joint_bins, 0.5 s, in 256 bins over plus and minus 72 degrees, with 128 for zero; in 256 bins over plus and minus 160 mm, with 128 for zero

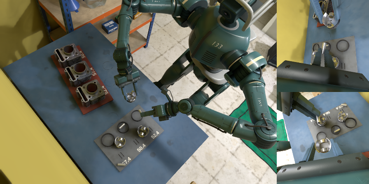R joints 94 26 -97 84 -64 56 -39, 518 13 948, 2 58 -81, 100 -2 0, 49. L joints 107 53 -120 121 -135 35 -5, 514 128 946, 64 -42 -64, -71 0 -71, 11. Torso joints 350. Base. Camera 834 380 1866, -34 -35 -87, -85 51 13

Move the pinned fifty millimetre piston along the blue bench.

129 130 128 128 131 130 125 91 122 113 136 125 122 137 141 0 128 128 128 128
